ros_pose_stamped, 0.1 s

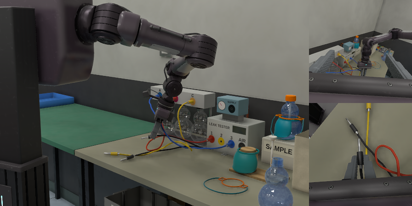R 442 -178 98, -14 33 -93, 90 43 2, 12. L 493 159 478, 15 -99 -7, -98 -16 13, 110. Base. Camera -958 -907 522, 87 45 -18, 46 -89 0
right_pose: {position: {x: 0.4420, y: -0.1780, z: 0.0980}, orientation: {x: -0.522, y: -0.833, z: -0.104, w: 0.150}}
right_gripper: {position: 0.0125}
left_pose: {position: {x: 0.4930, y: 0.1587, z: 0.4784}, orientation: {x: 0.586, y: -0.438, z: 0.487, w: 0.477}}
left_gripper: {position: 0.1100}
base: {forward: 0.0000, left: 0.0000, turn_left: 0.000}

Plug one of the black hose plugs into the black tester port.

right_pose: {position: {x: 0.4366, y: -0.1975, z: 0.1264}, orientation: {x: -0.587, y: -0.785, z: -0.128, w: 0.149}}
right_gripper: {position: 0.0000}
left_pose: {position: {x: 0.4932, y: 0.1585, z: 0.4783}, orientation: {x: 0.586, y: -0.438, z: 0.487, w: 0.477}}
